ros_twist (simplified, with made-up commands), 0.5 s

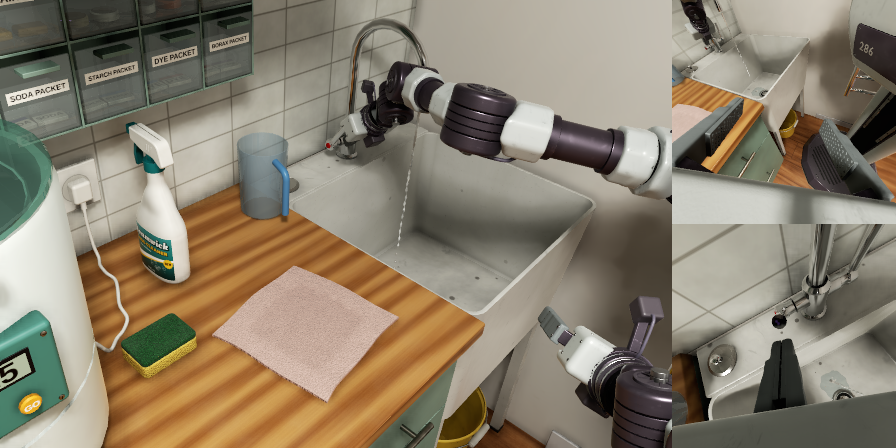R 577 -671 397, 33 -60 -72, -88 -48 0, 0. L 330 45 502, -21 -86 -46, -85 39 -35, 104. Camera 715 572 1048, -8 -81 -58, -100 6 7

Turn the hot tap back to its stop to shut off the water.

right_twist: {linear: {x: 0.036, y: -0.043, z: 0.018}, angular: {x: 0.00, y: -0.01, z: -0.02}}
right_gripper: {position: 0.000}
left_twist: {linear: {x: -0.001, y: 0.001, z: 0.000}, angular: {x: 0.00, y: 0.00, z: 0.00}}
left_gripper: {position: 0.104}
